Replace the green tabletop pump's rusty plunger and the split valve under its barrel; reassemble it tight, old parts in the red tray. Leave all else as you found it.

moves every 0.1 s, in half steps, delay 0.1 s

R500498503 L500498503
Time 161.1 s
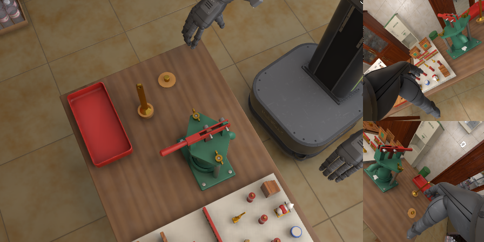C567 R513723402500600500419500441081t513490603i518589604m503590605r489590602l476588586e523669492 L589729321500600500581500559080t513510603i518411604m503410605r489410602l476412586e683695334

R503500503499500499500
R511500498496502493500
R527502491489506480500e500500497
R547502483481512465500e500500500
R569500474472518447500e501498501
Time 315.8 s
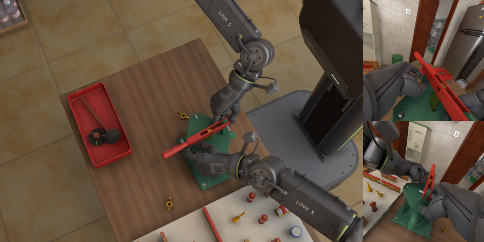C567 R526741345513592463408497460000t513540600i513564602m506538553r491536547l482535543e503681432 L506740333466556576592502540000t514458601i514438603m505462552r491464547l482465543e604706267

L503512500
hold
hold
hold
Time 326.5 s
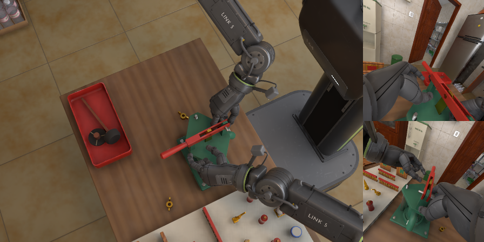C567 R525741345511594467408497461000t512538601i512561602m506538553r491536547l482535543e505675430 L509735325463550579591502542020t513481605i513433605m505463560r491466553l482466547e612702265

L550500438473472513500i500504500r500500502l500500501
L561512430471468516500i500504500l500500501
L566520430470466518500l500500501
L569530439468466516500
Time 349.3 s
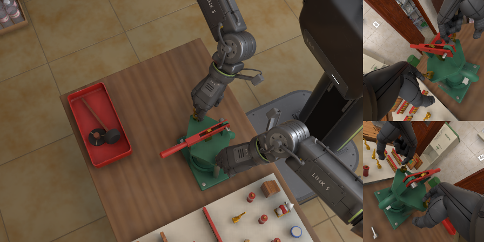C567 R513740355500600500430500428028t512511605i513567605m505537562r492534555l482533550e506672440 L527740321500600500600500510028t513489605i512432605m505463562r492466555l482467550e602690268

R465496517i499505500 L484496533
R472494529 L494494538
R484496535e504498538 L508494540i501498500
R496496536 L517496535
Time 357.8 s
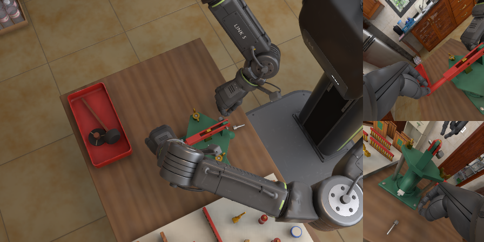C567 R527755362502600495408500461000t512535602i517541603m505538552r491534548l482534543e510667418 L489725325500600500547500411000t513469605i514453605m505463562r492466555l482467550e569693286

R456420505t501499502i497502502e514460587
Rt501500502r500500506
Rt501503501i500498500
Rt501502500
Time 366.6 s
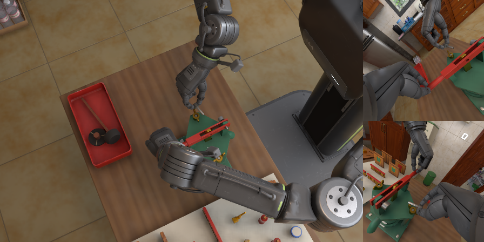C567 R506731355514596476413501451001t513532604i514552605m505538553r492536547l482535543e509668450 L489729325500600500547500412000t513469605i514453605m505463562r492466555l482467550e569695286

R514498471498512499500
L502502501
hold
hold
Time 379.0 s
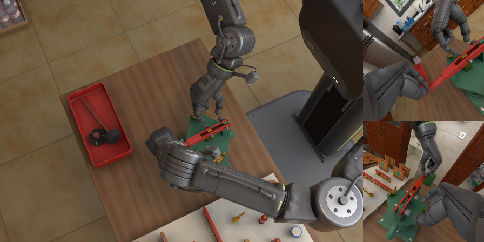C567 R514731349515595473412500453020t513517604i512562605m506537562r492534555l482533550e508666442 L489729325500600500547500411000t513467603i514455604m506463556r491465550l482466545e569695286

R511498485 Lt499516501i498486501m500502504
R508498489 L504498501t500508500i499493500m500501503r500501503
R507498490 L504494501t500502500m499499503l500500501
L503488500
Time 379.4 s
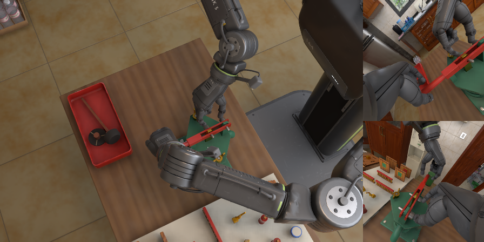C567 R515731346515595473412500453020t513517604i512562605m506537562r492534555l482533550e508666438 L489729325500600500547500411019t512484604i512439605m506465561r492466555l482468549e569695286

R503498500 L502484501m500499501
R501500506 L502482501
R497500510 L502482501
R496500512 L502484501
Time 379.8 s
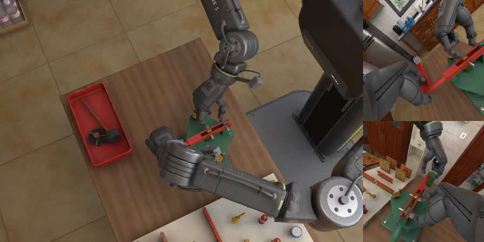C567 R515731346515595473412500453020t512517604i512562605m506537562r492534555l482533550e508666438 L489727325500600500547500411020t512483604i512438605m505464562r491466555l482467550e569694286

R496500512 L502486501
hold
hold
hold
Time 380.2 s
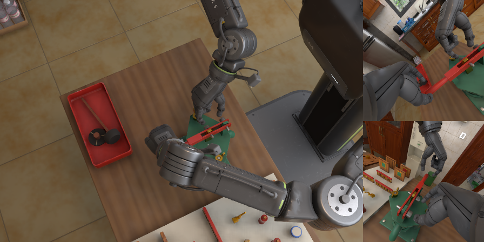C567 R515731347515595473412500453020t513517604i512562605m506537562r492534555l482533550e508666440 L489725325500600500547500412020t512483604i512438605m505464562r491467555l482467550e569693287

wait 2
R494494518500498500500t500498500i500502500 L507484498503496502500t500503500i500497500
R487488538500494503500t500492500i500507500 L515468489506492502500t500509500i500492500
R482476566501486506500t500491500i500508500e512498585 L533456472512484504500
R481464587501478508500e524500617 L553456455516480505500i500495500
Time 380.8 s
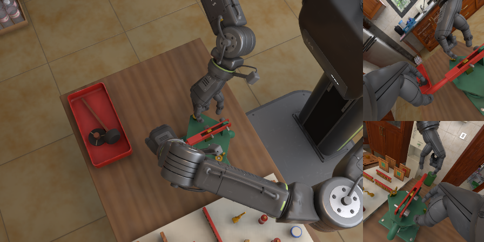C567 R513731350515595473412500452023t513515604i512565606m506537562r492534555l482533550e508667443 L490723325499600501548501412024t512486604i512435605m505463562r491467555l482467550e570693285

R484452607500472510500e537508643 L577466432522474507500
R487446617499470512500e550522655 L593476417525470506500
R492446613499470512500 L595486414525470506500
R496452601500474510500 L587492422522472507500
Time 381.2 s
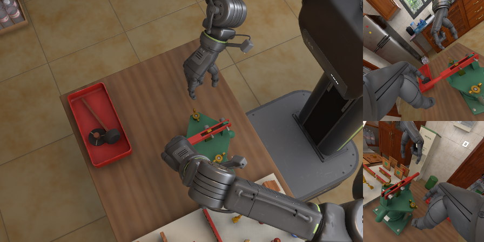C567 R510724366513596475420495441033t512508604i512570605m506537562r492534555l482533550e513668465 L500717315495599512559512420033t512492604i512430605m505463562r491467555l482467550e584694275

R498462578501480508500 L568498441518478506500
R498472553504486505500 L548500458513486502500e567508480
R498484530502492504500 L528500476507492500500
R499492514502496501500
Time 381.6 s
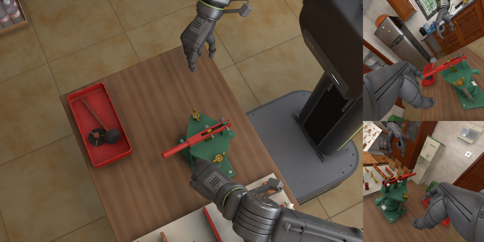C567 R509717380511596476428491431033t513508604i512570605m506537562r492534555l482533550e521674483 L512716305489597522569523431033t512492604i512430605m505463562r491467555l482467550e602697267

hold
hold
hold
hold
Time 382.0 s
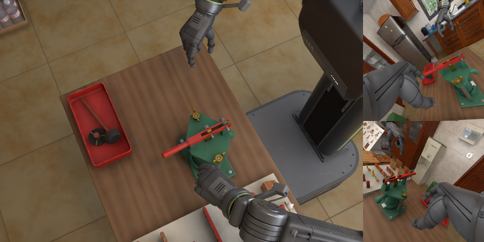C567 R509716382511597477429491430033t513508604i512570605m506537562r492534555l482533550e523676484 L513716303489597523570524433033t512492604i512430605m505463562r491467555l482467550e604697267

hold
hold
hold
hold
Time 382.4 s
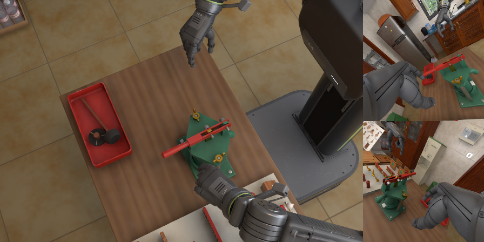C567 R509716382511597477429491430033t513508604i512570605m506537562r492534555l482533550e523675484 L514716303489597523570524433033t512492604i512430605m505463562r491467555l482467550e604697267

hold
hold
hold
hold
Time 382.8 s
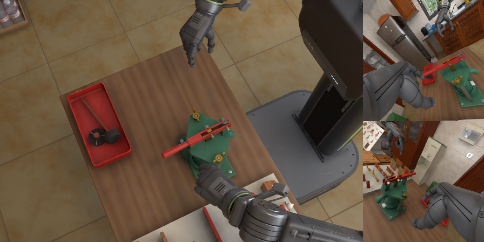C567 R509716382511597477429491430033t513508604i512570605m506537562r492534555l482533550e523675484 L514716303489597523570524433033t512492604i512430605m505463562r491467555l482467550e604697267

done
